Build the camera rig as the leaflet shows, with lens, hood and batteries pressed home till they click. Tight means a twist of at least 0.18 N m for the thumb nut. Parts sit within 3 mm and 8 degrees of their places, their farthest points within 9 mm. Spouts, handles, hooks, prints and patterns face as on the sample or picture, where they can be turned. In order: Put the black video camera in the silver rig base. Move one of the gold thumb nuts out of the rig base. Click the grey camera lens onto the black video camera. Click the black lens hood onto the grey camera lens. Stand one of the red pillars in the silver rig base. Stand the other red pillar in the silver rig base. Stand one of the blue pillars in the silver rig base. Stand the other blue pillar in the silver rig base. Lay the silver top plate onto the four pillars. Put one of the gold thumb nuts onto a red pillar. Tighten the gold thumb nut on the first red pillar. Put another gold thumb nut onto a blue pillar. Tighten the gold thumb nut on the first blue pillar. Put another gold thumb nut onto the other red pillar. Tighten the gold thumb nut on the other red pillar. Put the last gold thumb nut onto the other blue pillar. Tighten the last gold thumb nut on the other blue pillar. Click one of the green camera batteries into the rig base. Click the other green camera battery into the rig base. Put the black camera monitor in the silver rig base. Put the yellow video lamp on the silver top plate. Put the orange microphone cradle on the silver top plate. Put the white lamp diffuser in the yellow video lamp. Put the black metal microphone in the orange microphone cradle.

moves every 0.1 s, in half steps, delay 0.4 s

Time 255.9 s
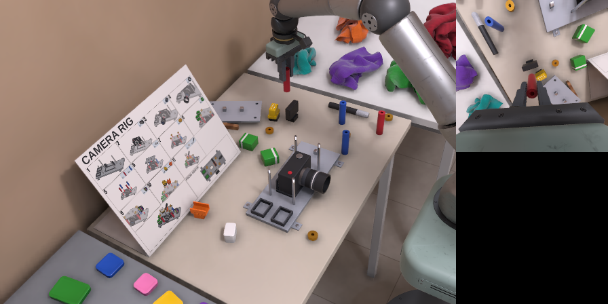C543 R518728567500600500426500433020e568639498

R496492393
R498490394
R496490393
R496492393
R496492393
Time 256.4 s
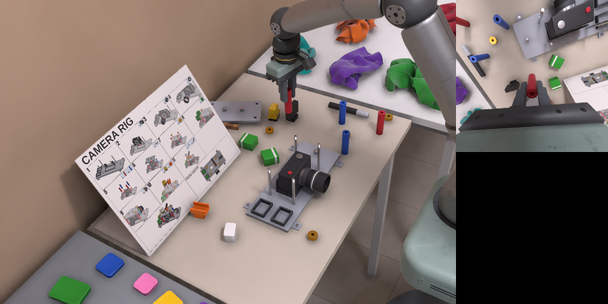C543 R517726537500600500426500433020e575627480

R496490393
R496490393
R496492393
R496492393
R496492399
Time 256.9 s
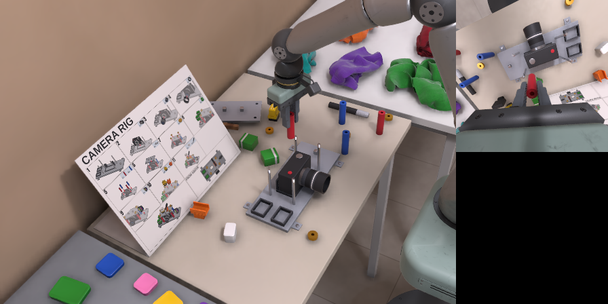C543 R517723507500600500426500433020e584620467

R496500432
R494510467
R494518490
R497522497
R499514502500498500500
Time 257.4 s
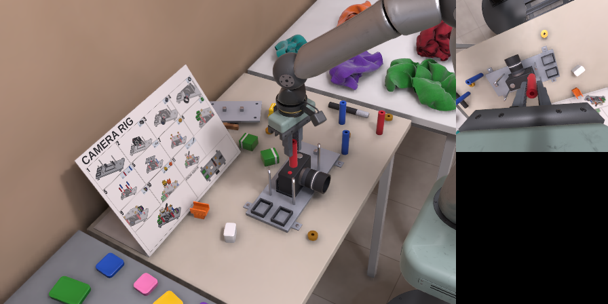C543 R516722481500600500426500433020e591617460

hold
hold
R500500500
hold
hold
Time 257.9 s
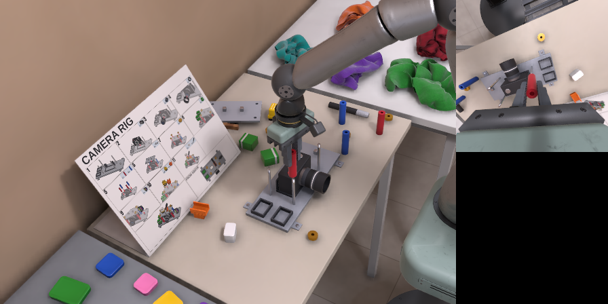C543 R515725480500600500426500432020e588617460

R500510500
R500518500
R500516500
R500514500
R500514500
R500516500
R499516502
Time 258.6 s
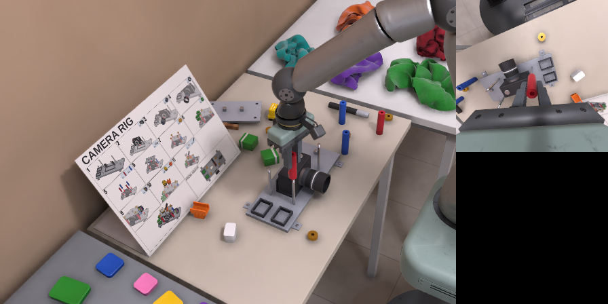C543 R515728480500600500426500432020e587618460

R499514502
R500508500501500502500
hold
R500508500500500500500
hold
